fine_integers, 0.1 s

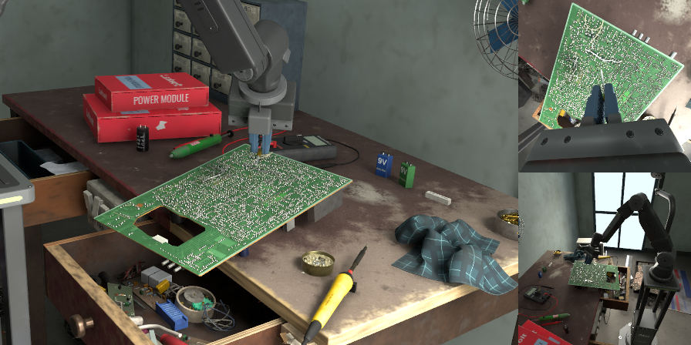R 463 -58 145, 30 34 -89, 75 -66 0, 6. Camera -175 -881 489, 57 74 -36, 80 -59 6
46294,-5823,14541,-26245,-11834,-6275,614

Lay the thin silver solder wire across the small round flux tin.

45619,-10298,13641,-27422,-9722,-6561,500
